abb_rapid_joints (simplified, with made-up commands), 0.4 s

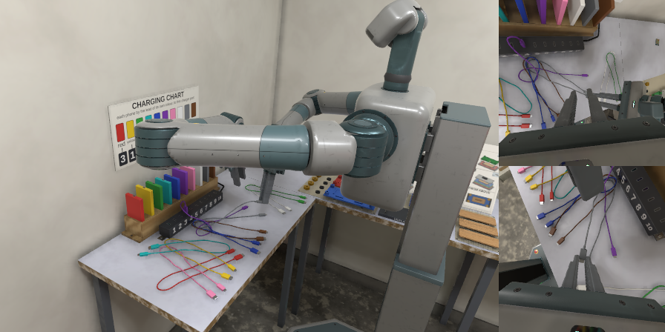R joints 77 38 -102 127 -110 63 36, 438 -70 80, -1 31 -95, 82 -54 -18, 15. L joints 89 35 -99 124 -101 57 -89, 500 19 187, 8 -42 -90, -2 -91 42, 26. Torso joints 765. Base. Camera -51 961 733, 44 -80 -41, -86 -50 6
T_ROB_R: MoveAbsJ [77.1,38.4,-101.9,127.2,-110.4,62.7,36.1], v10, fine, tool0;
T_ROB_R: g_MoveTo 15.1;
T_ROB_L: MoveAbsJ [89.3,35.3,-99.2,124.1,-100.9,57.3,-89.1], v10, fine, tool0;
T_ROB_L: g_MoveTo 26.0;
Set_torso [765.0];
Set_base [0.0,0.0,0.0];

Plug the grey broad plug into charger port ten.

T_ROB_R: MoveAbsJ [71.2,52.2,-94.2,116.4,-79.4,36.9,-20.0], v200, fine, tool0;
T_ROB_R: g_MoveTo 0.0;
T_ROB_L: MoveAbsJ [85.4,34.3,-97.8,123.2,-99.4,49.8,-90.2], v150, fine, tool0;
Set_base [-0.1,0.2,0.0];
